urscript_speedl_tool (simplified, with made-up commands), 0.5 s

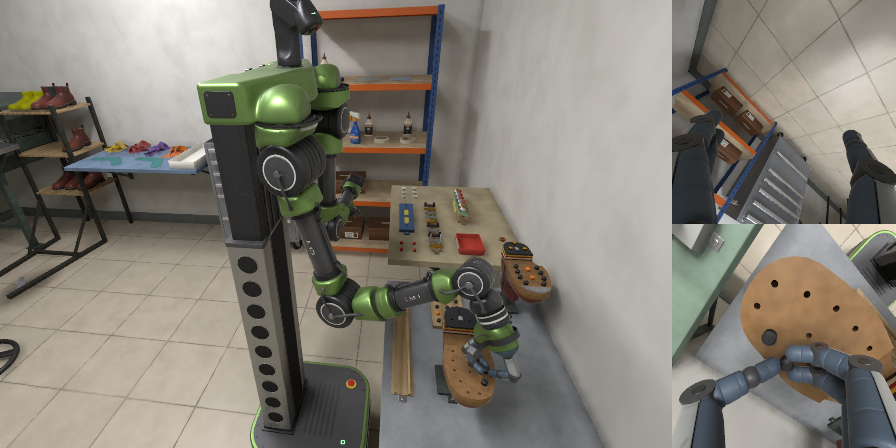R 314 691 545, 0 100 0, -62 0 79, 4, tips 0 -11 129, 12 10 130, -12 10 130. L 21 818 1534, 6 88 48, -79 33 -51, 126, tips 0 75 145, 12 -74 147, -12 -74 147. Base. Camera 1703, -2 48 88, 100 3 0

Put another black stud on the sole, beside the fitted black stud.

right: speedl(in_tool([-0.001, 0.000, 0.002, 0.00, 0.00, 0.00]), a=5)
right: rq_move(229)
right: set_thumb([0.000, -0.013, 0.001])
right: set_index([0.000, 0.014, 0.002])
right: set_middle([0.000, 0.013, 0.002])
left: speedl(in_tool([0.000, 0.000, 0.000, 0.00, 0.00, 0.00]), a=5)
left: rq_move(0)
left: set_thumb([0.000, 0.000, 0.000])
left: set_index([0.000, 0.000, 0.000])
left: set_middle([0.000, 0.000, 0.000])
set_base([0.000, 0.000, 0.000])
